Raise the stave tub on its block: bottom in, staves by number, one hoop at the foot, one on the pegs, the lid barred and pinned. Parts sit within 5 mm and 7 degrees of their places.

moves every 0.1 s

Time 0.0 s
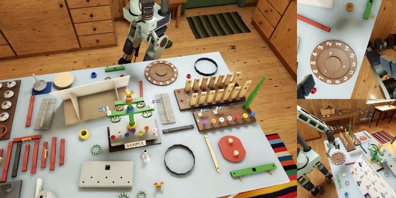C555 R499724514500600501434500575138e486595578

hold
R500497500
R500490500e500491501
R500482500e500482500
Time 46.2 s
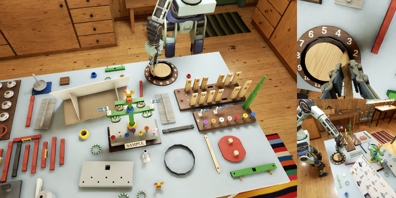C555 R509753497501600501420501441018e544620547

hold
R500499500500500500508
R500493500
R500485500
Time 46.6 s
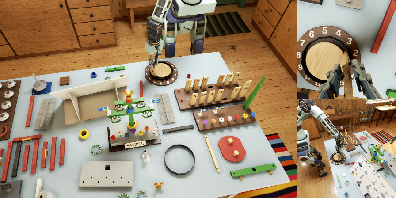C555 R509751497501600501420501441026e544619547

R501476499500501500500
R504472498500503500500
R515480491500510500500
R526491483500517500500
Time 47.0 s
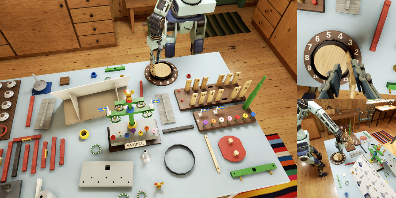C555 R514741495501600500414501450026e548614550

R536498475500524500500
R541501473500528500500
R544502473500529500500
R544501472500529500500
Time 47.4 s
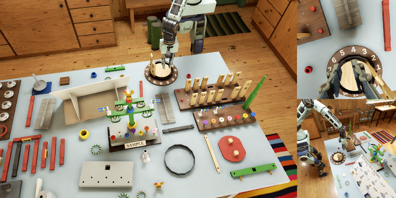C555 R531741483501600500401501489026e561616544

R544501472500530500500
R543501472500530500500
R543501472500530500500
R543501472499530500500
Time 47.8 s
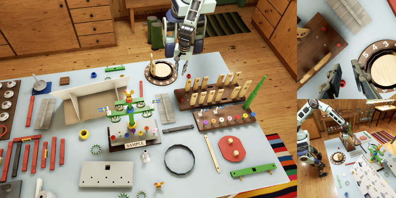C555 R551742471500600501406500534026e575622539

R544501472499530499500
R543501472500530499500
R542502472500530500500
R543502472499530500500
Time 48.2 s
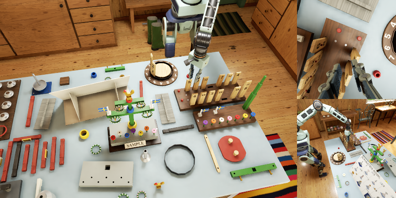C555 R570742458501600500430500572026e587631534

R544501472499529500500
R542501473499529500500
R540502474499528500500
R537501476499526500500
